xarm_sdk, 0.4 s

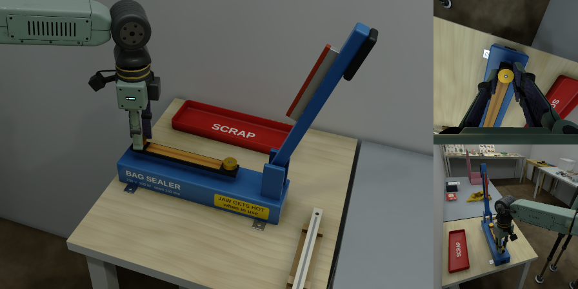R 676 -213 106, 0 0 -100, 100 -2 0, 26. Base. Camera -114 -377 736, 77 0 -63, 3 -100 3
arm.set_servo_cartesian([676.3, -213.3, 105.6, -180.0, 0.1, 88.7])
arm.set_gripper_position(182)
base.move(0.0, 0.0, 0.0)

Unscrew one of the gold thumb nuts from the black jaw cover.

arm.set_servo_cartesian([676.9, -214.1, 106.6, -180.0, 0.1, 88.9])
arm.set_gripper_position(254)
base.move(-0.1, 0.1, 0.0)
